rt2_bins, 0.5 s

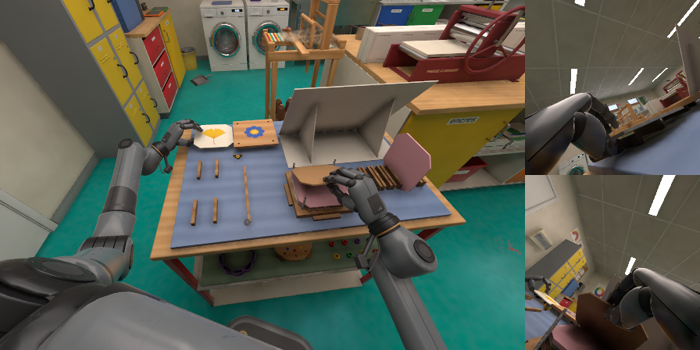R 494 -47 122, 61 67 -43, 33 28 90, 0, tips 17 39 123, 24 55 125, 6 53 124, -13 50 121. L 665 461 42, 79 -40 -46, -48 7 -88, 19, tips 17 -29 124, 25 -64 124, 6 -65 125, -14 -65 121. Base. Head 17 48. Camera 125 23 519, 64 20 -74, 30 -95 0

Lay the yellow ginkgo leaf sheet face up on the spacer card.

0 117 125 101 126 118 133 240 126 109 134 129 141 132 128 134 130 128 134 130 128 128 129 129 126 126 255 128 123 127 128 132 128 128 133 128 128 133 128 128 128 128 128 128
